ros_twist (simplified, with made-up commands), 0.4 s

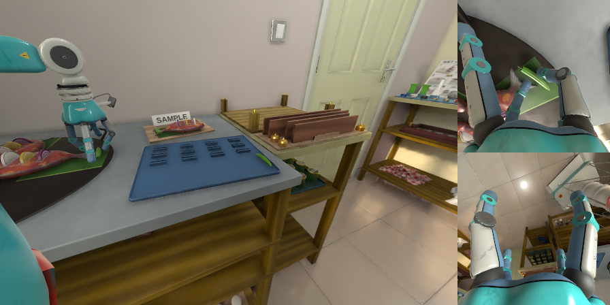R 301 -379 313, 0 0 -100, 0 100 0, 126, tips 0 -73 123, 72 0 123, 0 72 123, -72 0 123. L 234 599 23, 0 0 -100, 94 -34 0, 18, tips 0 16 123, 93 0 111, 0 -16 123, -95 0 110. Base. Head 40 27. Camera 147 59 220, 68 57 -45, 64 -77 0

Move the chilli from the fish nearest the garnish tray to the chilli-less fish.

right_twist: {linear: {x: 0.000, y: 0.000, z: 0.000}, angular: {x: 0.00, y: 0.00, z: 0.00}}
right_gripper: {position: 0.126}
right_thumb: {thumb_x: 0.000, thumb_y: 0.000, thumb_z: 0.000}
right_index: {index_x: 0.000, index_y: 0.000, index_z: 0.000}
right_middle: {middle_x: 0.000, middle_y: 0.000, middle_z: 0.000}
right_ring: {ring_x: 0.000, ring_y: 0.000, ring_z: 0.000}
left_twist: {linear: {x: 0.000, y: 0.001, z: -0.014}, angular: {x: 0.00, y: 0.00, z: 0.00}}
left_gripper: {position: 0.018}
left_thumb: {thumb_x: 0.000, thumb_y: 0.000, thumb_z: 0.000}
left_index: {index_x: 0.000, index_y: 0.000, index_z: 0.000}
left_middle: {middle_x: 0.000, middle_y: 0.000, middle_z: 0.000}
left_ring: {ring_x: 0.000, ring_y: 0.000, ring_z: 0.000}
cmd_vel: {linear: {x: 0.000, y: 0.000}, angular: {z: 0.000}}
head: {pan: 0.00, tilt: 0.00}
